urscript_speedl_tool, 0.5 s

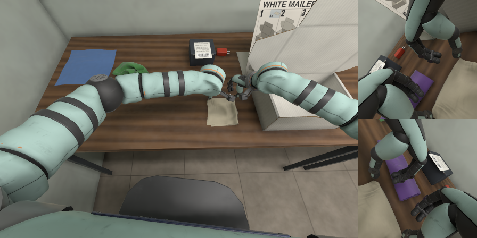R 218 515 397, 0 100 0, -36 0 93, 24, tips 13 21 104, 17 58 105, 4 57 105. L 128 517 393, 0 100 0, -32 0 -95, 25, tips 13 -21 104, 18 -58 105, 3 -58 105. Base. Head 6 54. Camera 565, -1 88 47, 100 1 0

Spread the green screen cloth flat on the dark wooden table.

speedl(in_tool([0.000, 0.001, -0.014, 0.00, 0.00, 0.00]), a=5) # right
rq_move(179) # right
set_thumb([0.000, 0.000, 0.000]) # right
set_index([0.000, 0.000, 0.000]) # right
set_middle([0.000, 0.000, 0.000]) # right
speedl(in_tool([-0.002, -0.002, -0.013, 0.00, 0.00, 0.00]), a=5) # left
rq_move(176) # left
set_thumb([0.000, 0.000, 0.000]) # left
set_index([0.000, 0.000, 0.000]) # left
set_middle([0.000, 0.000, 0.000]) # left
set_base([0.000, 0.000, 0.000])
set_head([0.00, 0.00])
